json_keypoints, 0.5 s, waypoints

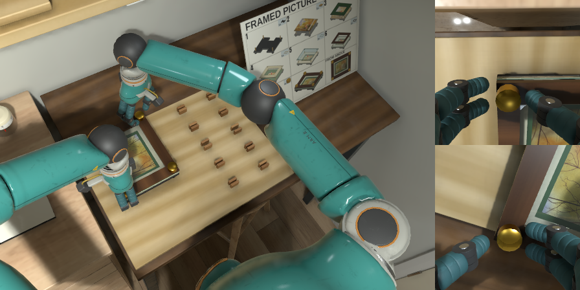R 642 -60 875, 0 1 -100, -38 92 1, 34, tips 0 -26 145, 12 25 147, -12 25 146. L 463 77 872, 0 1 -100, 100 -6 0, 35, tips 0 26 146, 12 -26 147, -12 -26 147. Base. Camera 107 139 1728, 36 -33 -87, -54 -83 10
{"right": {"points": [641.5, -61.0, 994.5, 652.0, -85.1, 874.4, 631.1, -35.0, 874.7], "thumb": [0.0, -26.2, 145.2], "index": [11.5, 25.3, 146.5], "middle": [-11.5, 25.0, 146.4]}, "left": {"points": [462.9, 76.0, 992.0, 490.7, 75.6, 872.1, 436.2, 78.6, 871.9], "thumb": [0.0, 26.0, 145.7], "index": [11.5, -25.8, 146.8], "middle": [-11.5, -25.6, 146.5]}, "base": [0.0, 0.0, 0.000]}

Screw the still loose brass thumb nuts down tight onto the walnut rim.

{"right": {"points": [640.5, -57.9, 994.5, 668.0, -57.0, 874.6, 613.9, -57.6, 874.4], "thumb": [0.0, -26.3, 145.2], "index": [11.5, 24.7, 146.4], "middle": [-11.5, 25.1, 146.3]}, "left": {"points": [460.6, 77.2, 992.0, 473.5, 102.9, 872.3, 450.2, 53.4, 871.7], "thumb": [0.0, 25.5, 145.5], "index": [11.5, -25.8, 146.9], "middle": [-11.5, -25.2, 146.4]}, "base": [0.3, -0.3, 0.000]}
